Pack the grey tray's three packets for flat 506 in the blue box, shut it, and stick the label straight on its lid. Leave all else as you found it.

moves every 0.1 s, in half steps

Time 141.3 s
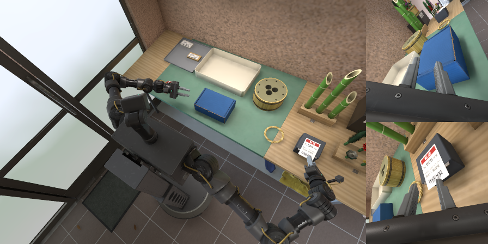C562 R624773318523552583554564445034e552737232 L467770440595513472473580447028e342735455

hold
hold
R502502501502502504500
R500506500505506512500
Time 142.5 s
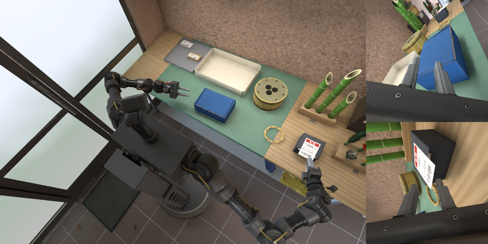C562 R624782318521544587497590456034e550746234 L467770440595513472473580447028e342735455

R502520507516520537500
R504518511515516531500e497530513
R506512521509510521500e504526520
R509506529503504508500e512514520
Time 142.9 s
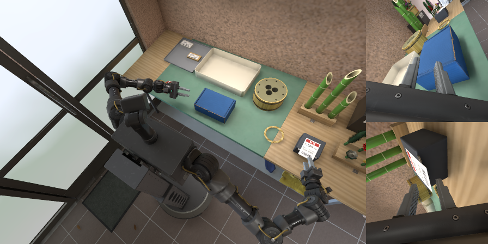C562 R625785321522541589477590464034e550752236 L467770440595513472473580447028e342735455

R510502535
R510502535
R507500529500500500500
R506500521500502500495
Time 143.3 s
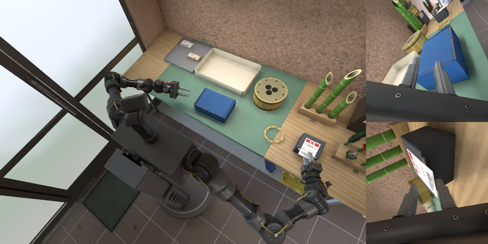C562 R627785328522541589476590465034e553752240 L467770440595513472473580447028e342735455

hold
R500500503500500500500
R500498500500500500495
hold
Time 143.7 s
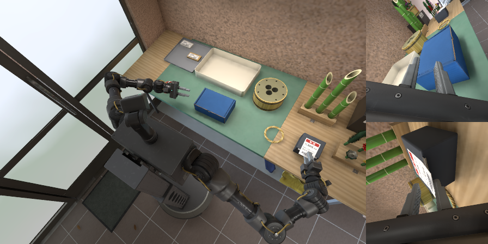C562 R627785329522541589475590465026e554752241 L467770440595513472473580447028e342735455

R500500500500500500495
hold
R498500499500500500495
hold
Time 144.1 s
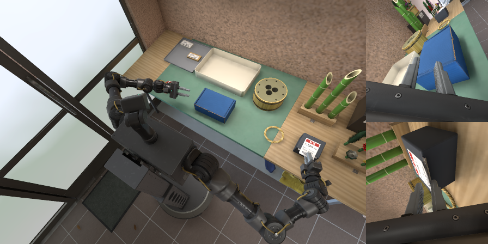C562 R627785329522541589475590465016e554752241 L467770440595513472473580447028e342735455

R500500500500500500495
hold
R500500500500500500497
hold
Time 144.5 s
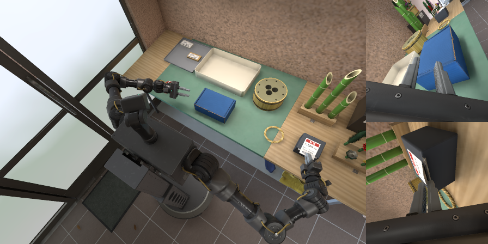C562 R627785329522541589475590465005e554752241 L467770440595513472473580447028e342735455

R500498500500500500497
hold
hold
R500500500
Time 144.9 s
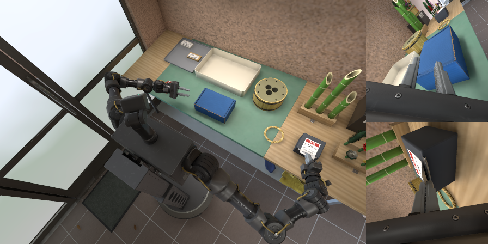C562 R627785329522541589475590465000e554752241 L467770440595513472473580447028e342735455

hold
hold
R500494500504498495500 L512498502493494515494
R500484500509498492500 L526498504483490530500
R498472499517500486500 L541494504475486542500
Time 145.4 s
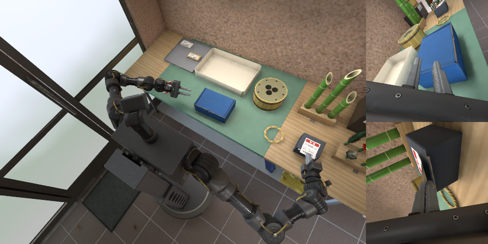C562 R627783329523536590478593469000e553753240 L470770441594523475466572439022e344732456

R497460497524500481500 L550494506472482545494
R494446495531498479500 L556488505472480545500
R491436498531498476500 L561486505471478543494
R475440520514494483500e484520500 L566484503469476542500
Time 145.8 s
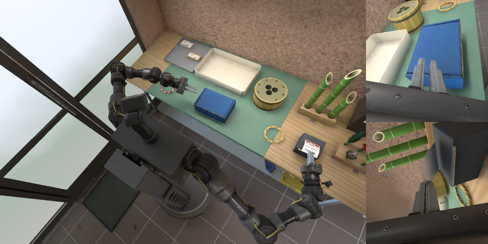C562 R625772328526515595492599487000e547760239 L482768442586546480458546422010e358723462

R453452546494488492500e503496500 L565482500469474539497
R432462568481482497500e517476499 L564480499469472537500
R420470579477482496500e524468499 L562482498469470534497
R413478581477482496500e527470505 L552484497471472531500
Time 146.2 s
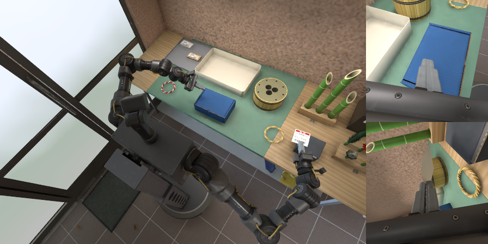C562 R611765342516526595498597474000e549757239 L495764441576563484466517407000e379712465

R410482581479482497500e533456504 L541486495475476526500
R410486578481484497500e534446503 L527490496480480520500
R407488578485486495500e537434503 L518494497486484517500
R405490577493490496500e540422505 L510496498
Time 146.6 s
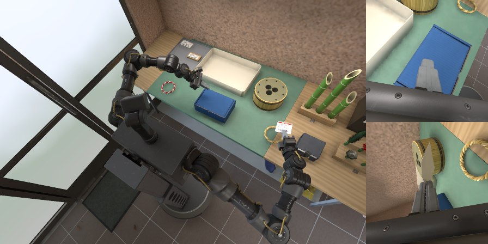C562 R593762358508537593504593463000e556747240 L500762441569571485478501403000e391705464

R409494573497492497500e542414509 L504498501497496503500
R423496560498492499500e538426514 L500500500
R437498546501494498500e533440523
R440500546504496498500e537434531
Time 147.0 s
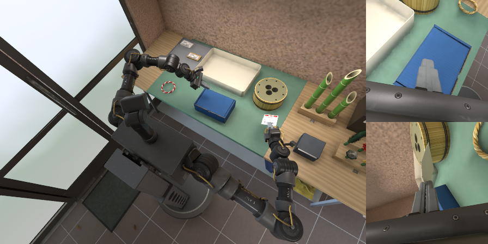C562 R579762369504538593506592462000e564732243 L500762441569571485478500402000e392704464

R429502553507494498500e546422547
R420504560508492499500
R414508564510492501500
R410510568514492502500e556464610 Le499500502
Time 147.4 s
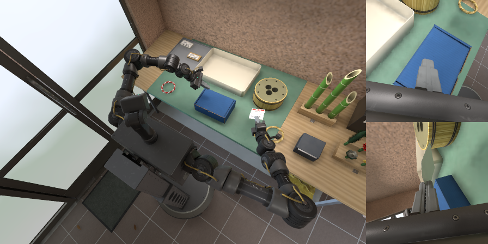C562 R564762380500533594509594467000e574717257 L500762441569571485478500402000e392704464

R406512570516490503500e549500621 Le500500500
R399514572517492504500e540534629
R397516572517494504500e530564628
R400516568517500504500e514596619
